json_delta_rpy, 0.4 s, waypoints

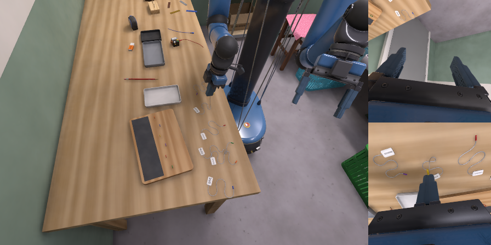R 438 -70 96, 10 -11 -99, 72 69 -1, 0. L 533 257 323, 66 5 -75, 0 100 6, 94. Camera 976 100 739, -47 -25 -85, -48 88 0

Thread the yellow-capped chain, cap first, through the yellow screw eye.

{"right": {"position": {"x": 73.7, "y": -12.8, "z": 51.6}, "rotation": {"roll": -1.9, "pitch": -1.1, "yaw": 40.5}}, "left": {"position": {"x": 0.0, "y": -0.3, "z": 0.2}}}
